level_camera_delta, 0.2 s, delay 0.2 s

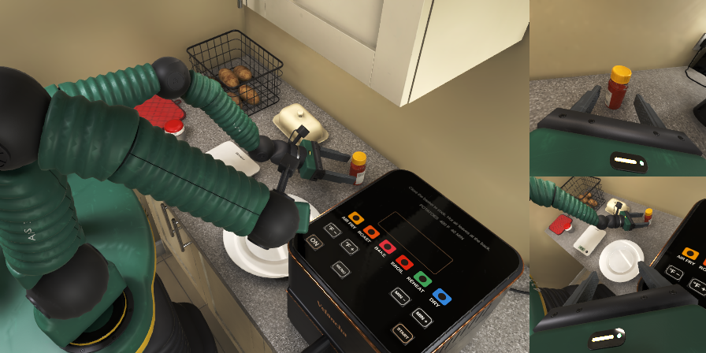R -10 652 505, 0 77 64, 99 7 -9, 86. L 196 924 865, 92 39 5, 6 0 -100, 73. Base. Camera 983, -3 74 67, 100 4 0

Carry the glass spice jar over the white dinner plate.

R500500500500500500500 L541521503500499500485 B500500500
